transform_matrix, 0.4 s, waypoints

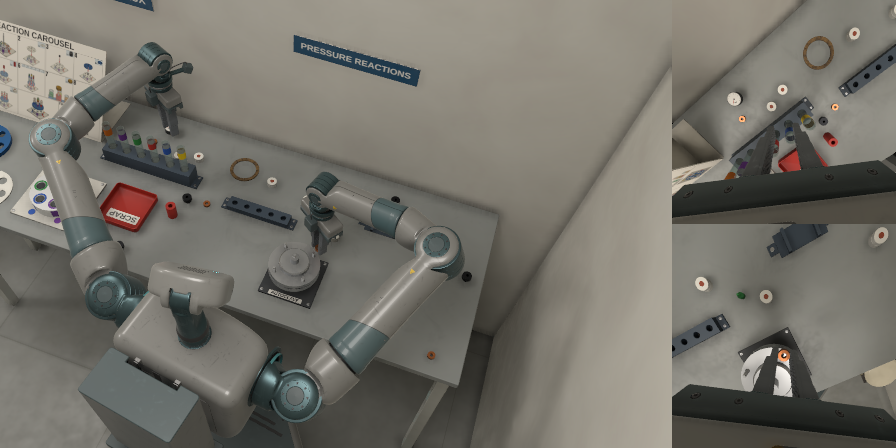R 526 -50 124, -1 0 -100, -45 -89 0, 21. L 635 514 193, -1 -1 -100, -38 -93 1, 32. Base. Camera -333 -439 1623, 52 21 -83, 46 -89 6
right matrix: 0.892 -0.451 -0.007 0.526 -0.451 -0.892 0.002 -0.050 -0.007 0.002 -1.000 0.124; gripper: 0.021
left matrix: 0.927 -0.376 -0.007 0.635 -0.376 -0.927 -0.011 0.514 -0.003 0.013 -1.000 0.193; gripper: 0.032
base: 0.000 0.000 0.000

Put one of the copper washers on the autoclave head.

right matrix: 0.892 -0.451 -0.007 0.524 -0.451 -0.892 0.008 -0.043 -0.010 -0.004 -1.000 0.125; gripper: 0.012
left matrix: 0.903 -0.429 0.004 0.674 -0.429 -0.903 -0.002 0.631 0.004 0.000 -1.000 0.066
